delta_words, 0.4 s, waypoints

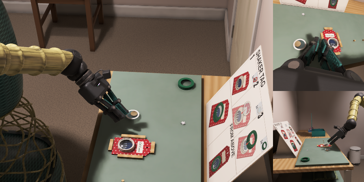R -83 1013 1079, 66 68 -33, -45 0 -89, 9. Camera 1092, -2 65 76, 100 3 0

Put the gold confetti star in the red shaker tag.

R right 35 down 4 near 82 ccw 7 tipright 1 close 2
